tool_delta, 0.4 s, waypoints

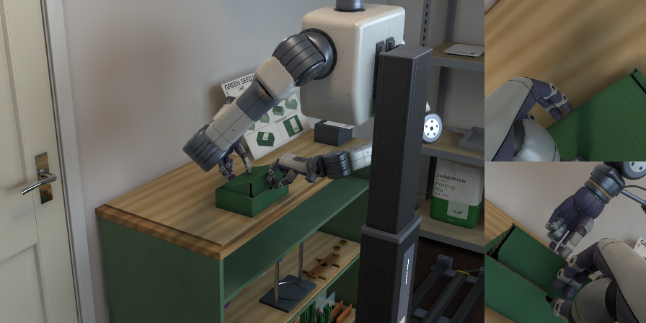R 98 814 1836, -48 81 32, -68 -58 45, 5, tips 15 36 124, 23 58 126, 6 54 124, -10 40 66, -21 39 60. L -9 814 1904, 41 88 -26, 73 -48 -48, 56, tips 14 -11 124, 24 -82 125, 6 -81 125, -10 -40 66, -22 -39 59. Base. Camera 903, 0 38 93, 100 0 0

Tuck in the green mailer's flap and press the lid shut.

R497487480500500500507i500500500m501513504l500500500 L499501515523499500499t502498501i500499500m500499500r500500500l501499500 B500500500
